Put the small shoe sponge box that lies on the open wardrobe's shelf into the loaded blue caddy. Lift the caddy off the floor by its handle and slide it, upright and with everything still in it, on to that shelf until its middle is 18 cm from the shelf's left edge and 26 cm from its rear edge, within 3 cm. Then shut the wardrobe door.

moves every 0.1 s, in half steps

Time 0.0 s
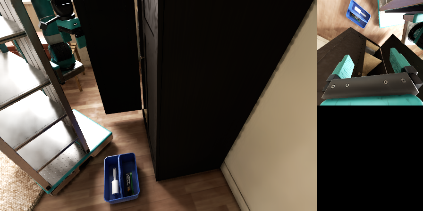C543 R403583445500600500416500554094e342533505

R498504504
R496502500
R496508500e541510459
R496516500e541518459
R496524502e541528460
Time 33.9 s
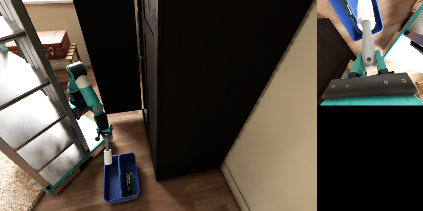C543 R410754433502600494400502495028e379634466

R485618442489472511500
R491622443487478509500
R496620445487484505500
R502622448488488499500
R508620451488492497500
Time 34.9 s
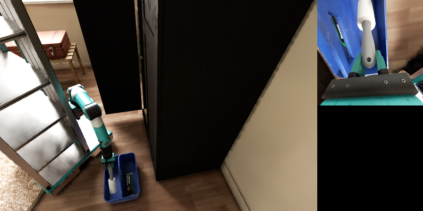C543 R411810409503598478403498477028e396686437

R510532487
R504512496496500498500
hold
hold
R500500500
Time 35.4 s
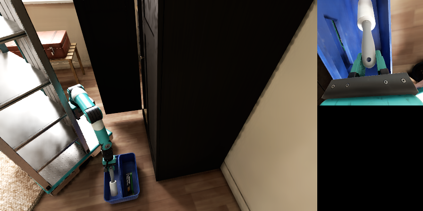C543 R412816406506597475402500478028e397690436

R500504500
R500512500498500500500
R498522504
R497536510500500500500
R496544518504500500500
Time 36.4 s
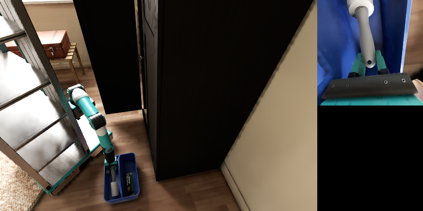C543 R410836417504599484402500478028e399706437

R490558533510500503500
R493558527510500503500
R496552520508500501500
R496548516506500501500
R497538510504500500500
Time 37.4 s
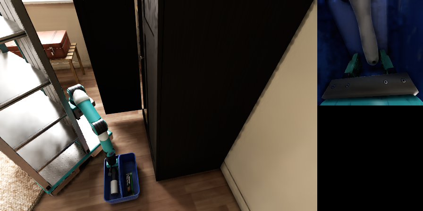C543 R409852423502600491402500478048e398724439

hold
hold
hold
hold
R498498500
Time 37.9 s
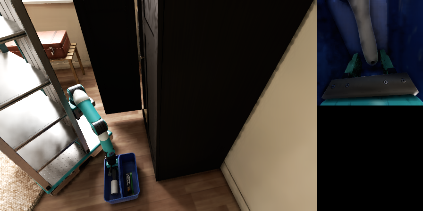C543 R409852423502600491402500478048e398724439

hold
R500500500
hold
R500500500
hold
R498488502
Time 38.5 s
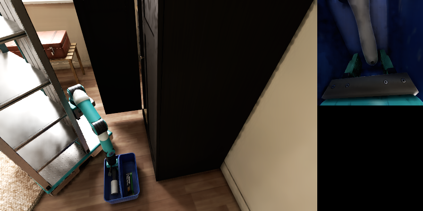C543 R409852423502600491402500478048e398724439

R496472504
R492444503502502500500
R487418505
R481400508502502504500
R477394511501504506500
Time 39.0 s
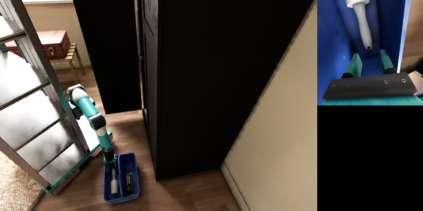C543 R406833424500600492402498480048e399707437

R476392515501508508500
R478390520503510508500
R483392524503510508500
R487394529503510508500
R494396536503512506500
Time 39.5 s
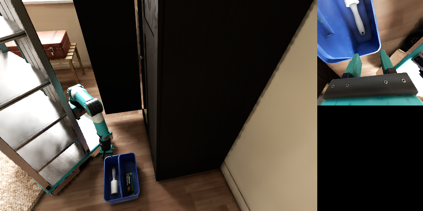C543 R401805430493600494401492488048e398678441

R501398542503512506500
R510398550503512506500
R518406554502512504503
R525410559502512502500
R531412564502512502500
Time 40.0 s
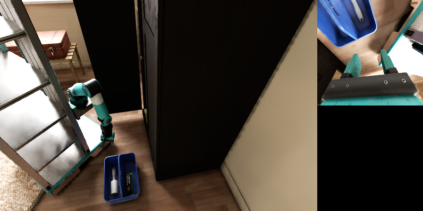C543 R406780443489599497401489499051e397654457

R536420567504510500500
R542424571502510498503
R546426574502510498500
R548430574502510498500
R552436575502510496500
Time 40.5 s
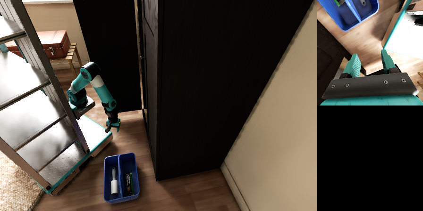C543 R416762460490599499401490507054e393638477

R555436577500512496503
R557438579501512494500
R555442579503510494500
R557444579503510492500
R557446577503512492504
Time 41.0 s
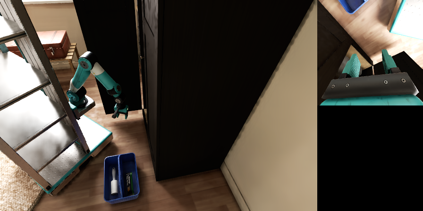C543 R432744482496600501402495518061e387630493

R561446580503512492500
R563448580503514492500
R563450578503514492500
R563452578505514491503
R567452580505516491500
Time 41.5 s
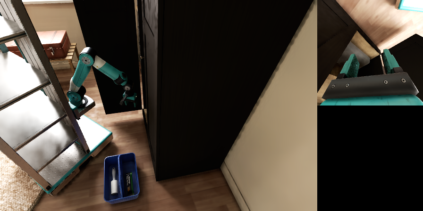C543 R449730502503600504405502530064e385628503

R567454578505518491500
R568458576507518491500
R572458577509520491503
R574460577509520491500
R578462576509522491500
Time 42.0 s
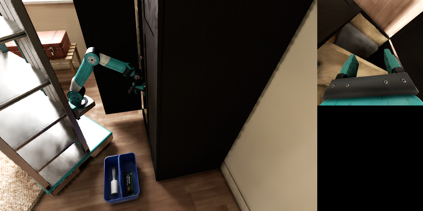C543 R468719522512599509412506547067e389630509

R578466574511522491500
R582468574513524491503
R582470572515524492500
R584472570515526490500
R584474570515526490500
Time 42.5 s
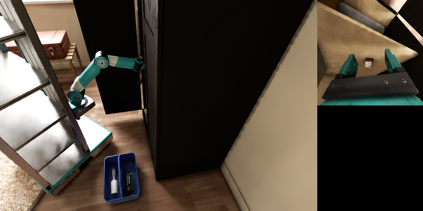C543 R490710541521596516425505566070e401640516

R584476572518528488500
R581478568520528488500
R571480563520526488500
R555486549515520490500
R531494532511512491500
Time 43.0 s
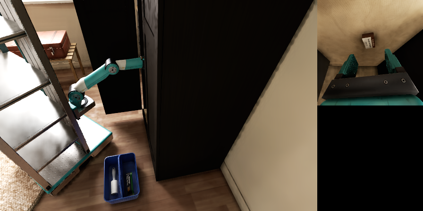C543 R509705556534591524441500581070e414656522

R512498516507508495500
R500502504
R494502499500500498500
R492504499
hold
hold
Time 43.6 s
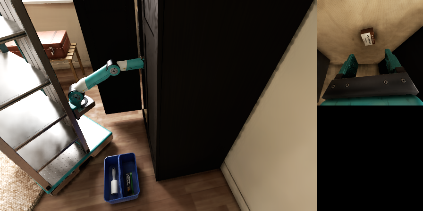C543 R511704557536590525443500582070e415659523

hold
R496518504
R503536506
R511562511
R514576514500498498500
R512578516
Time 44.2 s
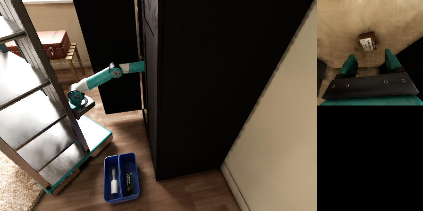C543 R515715559536590525443500582070e419666525

R509566513
R501546508
R496528504
R492512501
hold
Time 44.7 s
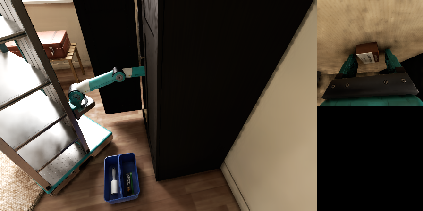C543 R518725561536590525442500582070e423675526

hold
R486504498502500500496
hold
R488502499500500500500
R488502501500500500496
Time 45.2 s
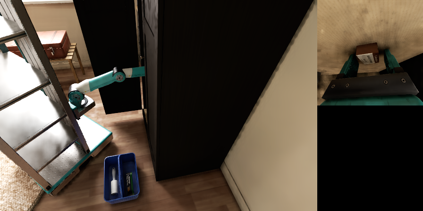C543 R518725561536590526442500582066e423675526

hold
R486502498500500500496
hold
R486502498500500500496
hold
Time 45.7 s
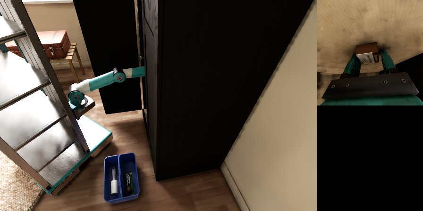C543 R518725561535590526442500581054e423676526

R486502498500500498496
hold
R488502499500500500496
hold
R486504498500500500496
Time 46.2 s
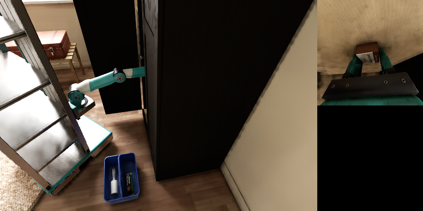C543 R518725561535590525442500581046e423677526

hold
R486504500500500500496
hold
R486504498500500498496
hold
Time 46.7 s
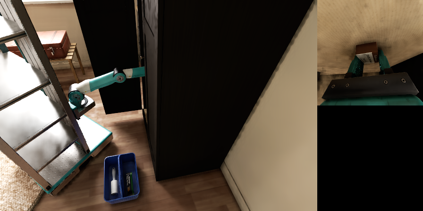C543 R518725561536590525442500581039e423676526

hold
R488502499
R486490498
R482474496
R477450493
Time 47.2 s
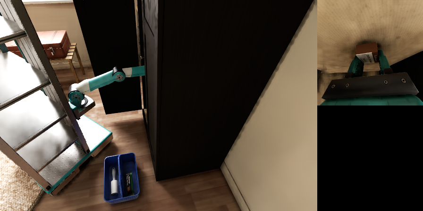C543 R517722561536590525442500581039e422673526

R473436491500500502500
R475440491
R477464491500500500500
R479486493
R482496498
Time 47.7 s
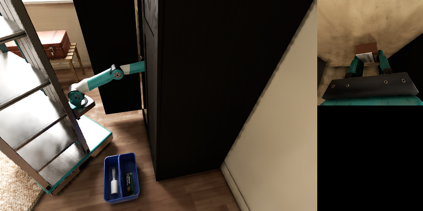C543 R515710559535590525442500581039e420668524

hold
hold
R475504493498498502500
R462502481495494505500
R440500465489490511500
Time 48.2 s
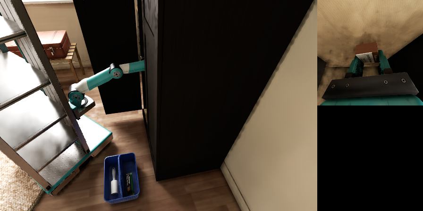C543 R513710558533591524440500580039e418664524

R419502452484486516500
R406502445482484518500
R403504438480482518500
R401508434480480518500
R401512432482480516500
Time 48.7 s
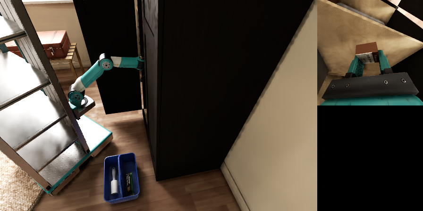C543 R491710543517598513429503570039e404643519

R405522433484478516500
R407530431484478514500
R416540430486476513500
R420548426488474513500
R430558427490474513500
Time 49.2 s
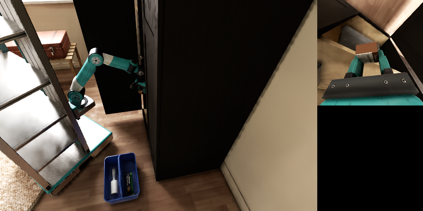C543 R468719524504600503415502553039e393633513

R440566429491474511500
R446572425495474509500
R455574424497474510500
R461576421501474508500
R467576424503476508500
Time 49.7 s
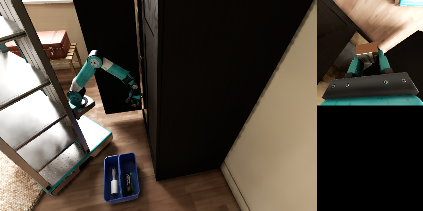C543 R455737504495600499405495532039e395634506

R469576422505478507500
R473576420507480507500
R475576419509480505500
R477576419510482503500
R479572419510484501500
